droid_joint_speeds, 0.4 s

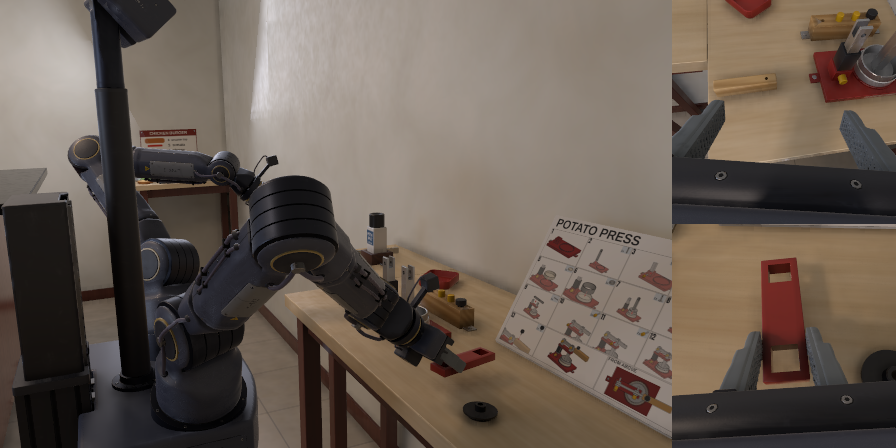R joints 69 35 65 131 44 -28 88, 486 -257 53, 75 13 -64, 17 -98 0, 38. L joints -48 -34 -36 131 127 -37 20, 386 266 220, 75 -16 -65, -21 -98 0, 101. Torso joints 521. Base. Camera -74 -1075 500, 38 90 -20, 92 -39 -2

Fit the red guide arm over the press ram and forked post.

[-0.50, -0.68, -0.49, -0.08, 0.24, 1.33, -0.41, 1.00, 0.00, 0.00, 0.00, 0.00, 0.00, 0.00, 0.00, 0.08, 0.000, 0.000, 0.000, 0.000]
